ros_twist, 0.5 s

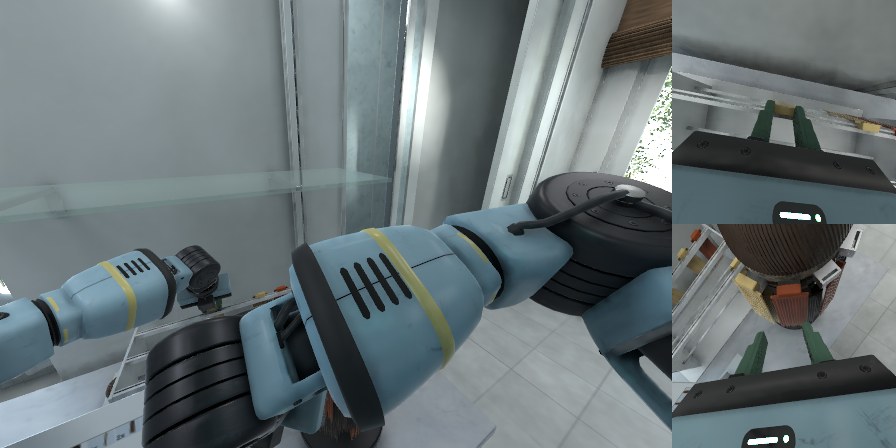R 433 29 276, 55 -18 -81, -30 -95 0, 50. L 749 304 164, 45 21 -87, 40 -92 -1, 27. Base. Camera 212 -6 597, 94 -7 -34, -7 -100 0

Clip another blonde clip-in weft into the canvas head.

right_twist: {linear: {x: 0.025, y: 0.061, z: 0.026}, angular: {x: 0.00, y: -0.05, z: 1.01}}
right_gripper: {position: 0.055}
left_twist: {linear: {x: -0.018, y: 0.010, z: 0.131}, angular: {x: 0.10, y: -0.28, z: -0.12}}
left_gripper: {position: 0.015}
cmd_vel: {linear: {x: 0.000, y: 0.000}, angular: {z: 0.000}}
